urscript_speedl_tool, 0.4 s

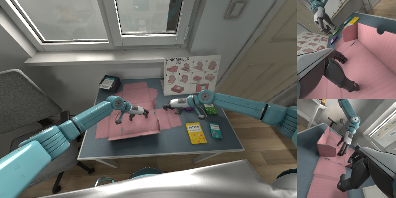R 133 570 332, -21 98 4, -94 -22 25, 27, tips 16 17 106, 16 76 108, 6 44 74. L -63 637 328, 0 100 2, -97 1 -25, 83, tips 15 2 124, 21 -96 126, 4 -96 126. Base. Camera 654, 0 80 60, 100 0 0

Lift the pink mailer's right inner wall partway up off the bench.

speedl(in_tool([-0.072, -0.138, 0.127, 0.18, 0.06, 0.31]), a=5) # right
rq_move(182) # right
set_thumb([0.000, 0.000, 0.000]) # right
set_index([0.000, 0.000, 0.000]) # right
set_middle([0.000, 0.000, 0.000]) # right
speedl(in_tool([0.000, 0.000, 0.000, 0.00, 0.00, 0.00]), a=5) # left
rq_move(33) # left
set_thumb([0.000, 0.000, 0.000]) # left
set_index([0.000, 0.000, 0.000]) # left
set_middle([0.000, 0.001, -0.003]) # left
set_base([0.000, 0.000, 0.000])
